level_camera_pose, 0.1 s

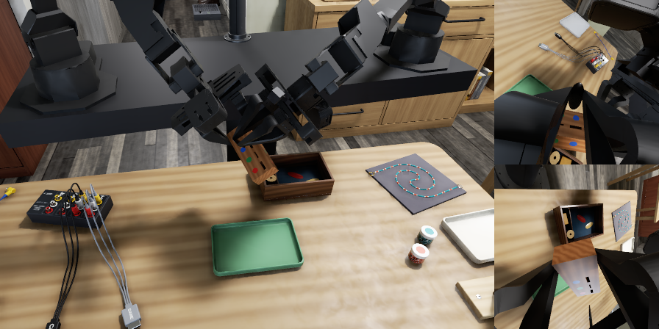R -8 343 482, 56 82 7, 79 -56 24, 43. L -2 308 422, -75 62 -20, -45 -26 86, 15. Camera 507, 1 65 76, 100 -1 0
R498586371556582507579444524043 L499577356425562480455474586015

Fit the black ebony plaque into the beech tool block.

R498586371556582507579444524033 L500578356425563480455474586005
